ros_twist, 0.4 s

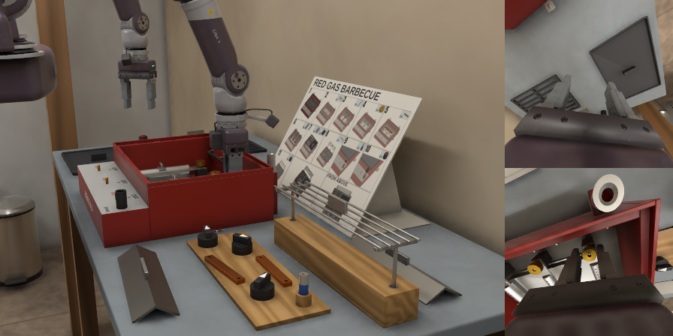R 490 -117 73, 0 -1 -100, -13 -99 1, 32. L 399 381 178, -1 -1 -100, -77 64 0, 64. Base. Camera 67 -1245 439, 37 89 -27, 92 -39 -2

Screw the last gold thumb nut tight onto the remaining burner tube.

right_twist: {linear: {x: -0.001, y: -0.001, z: 0.000}, angular: {x: 0.01, y: -0.01, z: -0.50}}
right_gripper: {position: 0.021}
left_twist: {linear: {x: 0.000, y: 0.000, z: 0.000}, angular: {x: 0.00, y: 0.00, z: 0.00}}
left_gripper: {position: 0.064}
cmd_vel: {linear: {x: 0.000, y: 0.000}, angular: {z: 0.000}}
